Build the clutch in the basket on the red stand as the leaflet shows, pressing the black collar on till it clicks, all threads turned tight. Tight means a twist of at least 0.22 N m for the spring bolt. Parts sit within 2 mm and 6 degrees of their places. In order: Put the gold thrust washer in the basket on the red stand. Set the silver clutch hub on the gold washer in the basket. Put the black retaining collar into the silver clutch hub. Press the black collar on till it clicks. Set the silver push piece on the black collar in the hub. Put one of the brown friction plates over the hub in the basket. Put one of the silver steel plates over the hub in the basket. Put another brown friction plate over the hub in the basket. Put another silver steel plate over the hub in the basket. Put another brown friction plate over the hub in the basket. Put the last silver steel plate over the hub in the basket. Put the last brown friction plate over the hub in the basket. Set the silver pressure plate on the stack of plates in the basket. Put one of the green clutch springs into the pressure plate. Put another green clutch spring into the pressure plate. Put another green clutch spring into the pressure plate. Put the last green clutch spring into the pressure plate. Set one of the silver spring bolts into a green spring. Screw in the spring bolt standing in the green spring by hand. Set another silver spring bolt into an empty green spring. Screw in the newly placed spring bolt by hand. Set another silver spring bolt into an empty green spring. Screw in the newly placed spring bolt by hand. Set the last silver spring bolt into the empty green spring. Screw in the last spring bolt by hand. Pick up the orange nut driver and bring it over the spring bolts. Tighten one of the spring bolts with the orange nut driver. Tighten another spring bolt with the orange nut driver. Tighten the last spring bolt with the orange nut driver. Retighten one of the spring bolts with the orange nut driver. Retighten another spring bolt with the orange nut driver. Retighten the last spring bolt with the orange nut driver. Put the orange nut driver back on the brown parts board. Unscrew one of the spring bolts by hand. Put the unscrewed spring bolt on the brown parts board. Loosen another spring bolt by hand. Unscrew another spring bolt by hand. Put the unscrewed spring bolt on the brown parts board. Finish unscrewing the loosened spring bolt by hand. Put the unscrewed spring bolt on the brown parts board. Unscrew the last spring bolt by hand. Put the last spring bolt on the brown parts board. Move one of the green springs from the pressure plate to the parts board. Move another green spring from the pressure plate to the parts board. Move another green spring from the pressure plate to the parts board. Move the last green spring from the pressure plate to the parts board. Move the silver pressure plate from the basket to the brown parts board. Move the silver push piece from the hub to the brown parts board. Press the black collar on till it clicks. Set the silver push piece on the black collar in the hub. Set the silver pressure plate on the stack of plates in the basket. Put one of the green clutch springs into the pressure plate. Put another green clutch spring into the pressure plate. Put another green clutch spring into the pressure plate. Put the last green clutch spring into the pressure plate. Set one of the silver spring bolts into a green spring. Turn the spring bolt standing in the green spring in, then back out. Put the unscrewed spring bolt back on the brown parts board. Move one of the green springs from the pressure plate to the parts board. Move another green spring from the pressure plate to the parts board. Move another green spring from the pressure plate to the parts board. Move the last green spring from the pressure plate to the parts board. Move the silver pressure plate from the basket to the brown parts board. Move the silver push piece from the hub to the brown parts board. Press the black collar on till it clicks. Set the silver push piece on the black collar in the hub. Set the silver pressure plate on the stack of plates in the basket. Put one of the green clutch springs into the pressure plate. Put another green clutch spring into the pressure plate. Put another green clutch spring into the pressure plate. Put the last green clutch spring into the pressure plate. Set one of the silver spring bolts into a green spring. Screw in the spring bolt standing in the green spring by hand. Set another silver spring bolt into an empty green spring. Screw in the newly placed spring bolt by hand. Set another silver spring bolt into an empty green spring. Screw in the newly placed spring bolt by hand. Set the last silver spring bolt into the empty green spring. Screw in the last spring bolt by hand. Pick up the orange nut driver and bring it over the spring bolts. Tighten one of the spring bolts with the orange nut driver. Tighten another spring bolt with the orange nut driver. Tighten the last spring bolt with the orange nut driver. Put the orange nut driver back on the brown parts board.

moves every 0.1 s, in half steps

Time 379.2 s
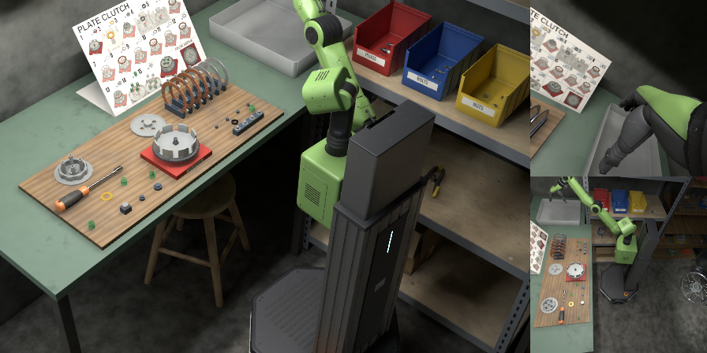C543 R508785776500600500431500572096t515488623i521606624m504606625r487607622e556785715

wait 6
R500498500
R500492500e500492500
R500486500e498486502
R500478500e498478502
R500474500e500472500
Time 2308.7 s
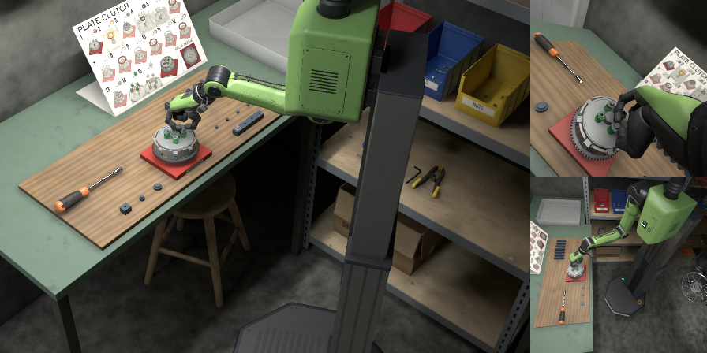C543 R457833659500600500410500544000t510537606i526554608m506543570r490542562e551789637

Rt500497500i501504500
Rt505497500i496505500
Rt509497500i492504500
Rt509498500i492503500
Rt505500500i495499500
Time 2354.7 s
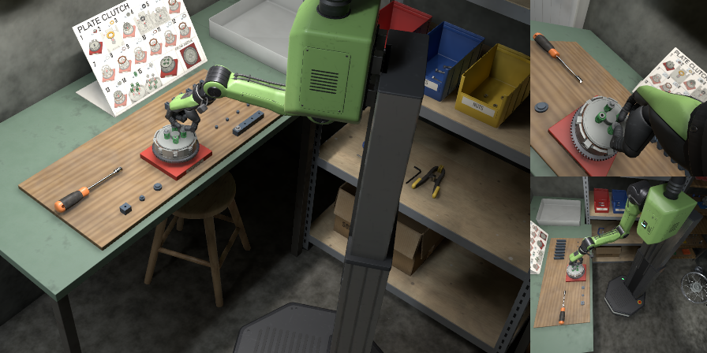C543 R457833659500600500410500544002t518534606i519559608m507543574r490540566e551789637

R500502500500500498500t500497500i500495500
Rt500497500i500495500
Ri500495500
Rt500501499i500499499
Rt500504498i500498498m500500498r500500498
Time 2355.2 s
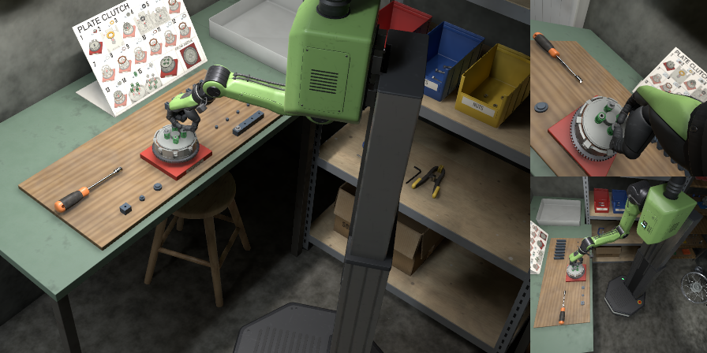C543 R456833659500600500410500544001t518533606i519555608m507543574r490540566e551789637

Rm500500497r500500497
Rt501504499i501496498m500500497
Rm500500497r500500497
Rm500500497r500500497
Rm500500497
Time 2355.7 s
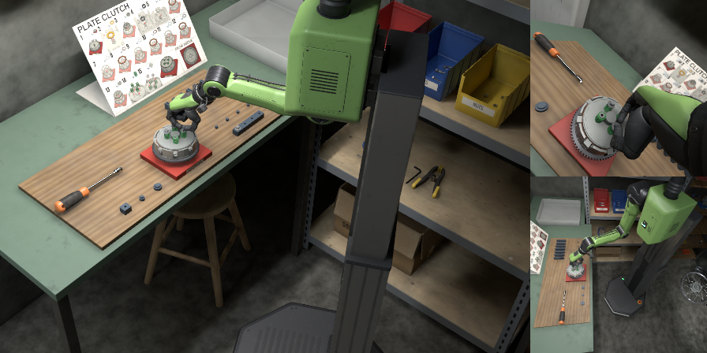C543 R457833659500600500410500544000t518534606i519556608m507544569r490540561e551789637

Rm500500497r500501497
hold
Rm500500497r500501497
hold
hold
Rm500501498r500501499
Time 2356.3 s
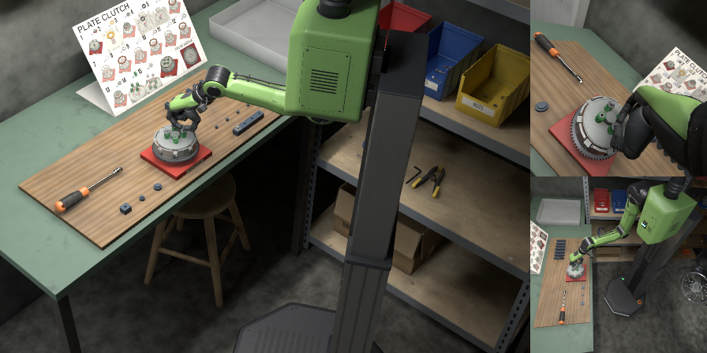C543 R457833659500600500410500544001t518534606i519556608m507544564r490542557e551789637

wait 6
Rt501504498i501496498m500500501r500500501
Rt500500499i500503499m500500502r500500502
Rt500498500i500505500m500500503r500499502
Rr500499502
Rt501498500m500500502r500499502
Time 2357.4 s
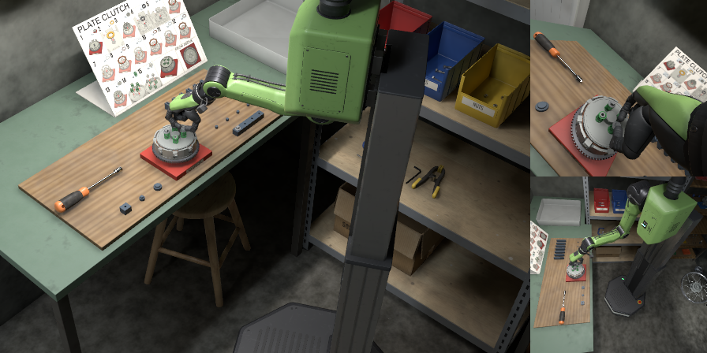C543 R457833658500600500410500544004t518533606i519559607m507545566r490541559e551789637

Ri499502501m500500502r500500502
Rr500500502
Rt500501500i499499500m500500502
Rt500504499i500495499r500500501
R500502500t500507498i501491498r500500501
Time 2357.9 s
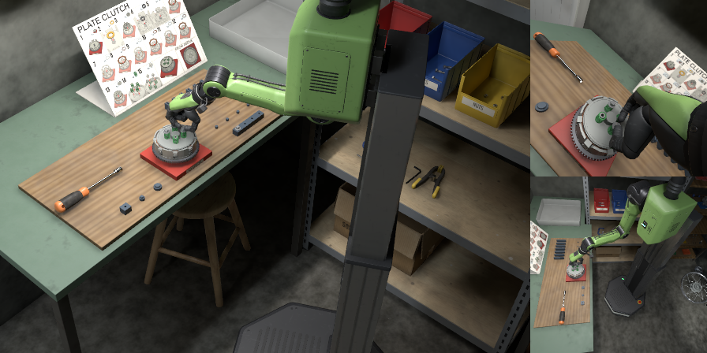C543 R456833659500600500410500544002t519534605i519557607m507545569r490541561e551789637

Rt499507498i501491498
Rm500500501
Rt498507498i501494498
Ri502494497
Rt498507497
Rt498508497i503493497r500500501
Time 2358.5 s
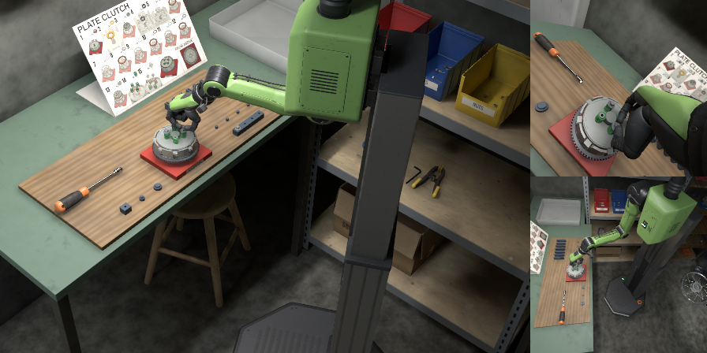C543 R457833659500600500410500544000t517535606i520556608m507545569r490541562e551789637

Rt497508497
hold
Rt499508497i500493497
Rt497502500i502498500
Rt495500500i503501500
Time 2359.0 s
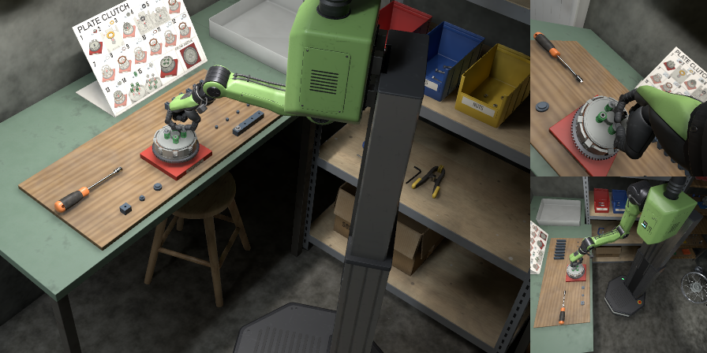C543 R457833658500600500410500544000t513536607i525553608m507545570r490541563e551789637

Rt495499499i503503500
Rt498498499i502504500
Rt503497500i498504500
Rt508497500i494504500
Rt510497500i492503500
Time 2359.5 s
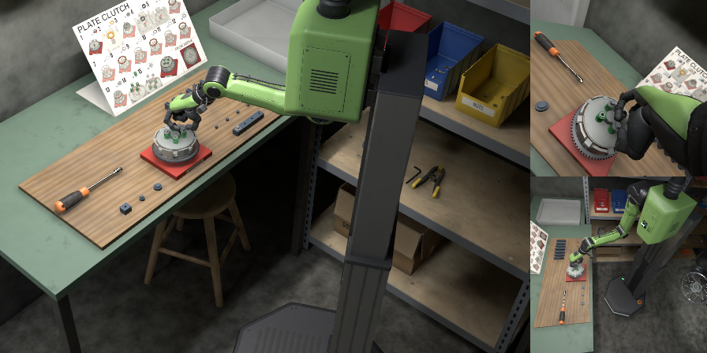C543 R457833659501600500410501544003t512534606i525559608m507545570r490541563e551789637

Rt507499499i493501499
Rt504502499i497496499
Rt501506498i500493498
Rt500507498i501491498
Rt499506498
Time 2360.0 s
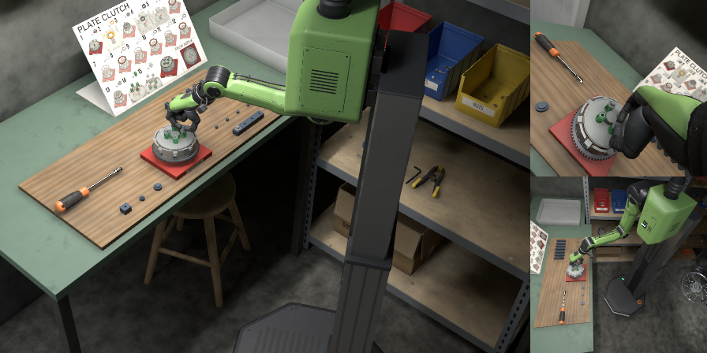C543 R456833658500600500410500544001t519534605i519556607m507545570r490541563e551789637

Rt498506498
Rt498507498i502494497
Rt497507497
Ri502493497
Rt497508497i502493497
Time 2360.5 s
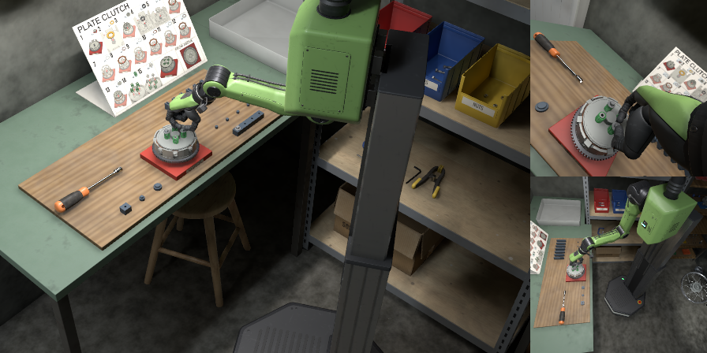C543 R457833659500600500410500544000t516535606i520556608m507545570r490541563e551789637

hold
Rt498508497i501492497
hold
Rt496501500i503499500
Rt495499500i503503500
